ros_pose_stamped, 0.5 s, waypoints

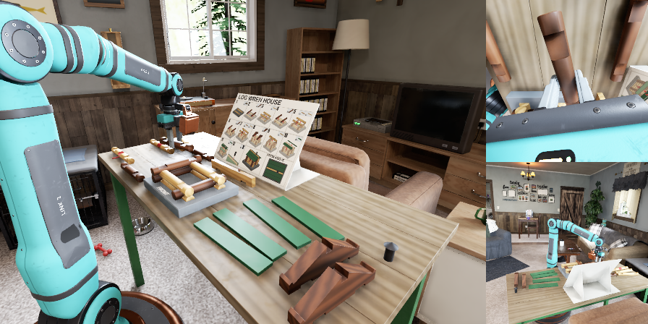R 499 324 98, 0 0 -100, 98 22 0, 28. Camera 77 -614 405, 59 72 -37, 77 -64 -2
pose: {position: {x: 0.4989, y: 0.3240, z: 0.0984}, orientation: {x: -0.624, y: -0.781, z: 0.000, w: 0.001}}
gripper: {position: 0.0280}

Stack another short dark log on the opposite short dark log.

pose: {position: {x: 0.4654, y: 0.1821, z: 0.1361}, orientation: {x: -0.346, y: -0.938, z: 0.000, w: 0.002}}
gripper: {position: 0.0252}
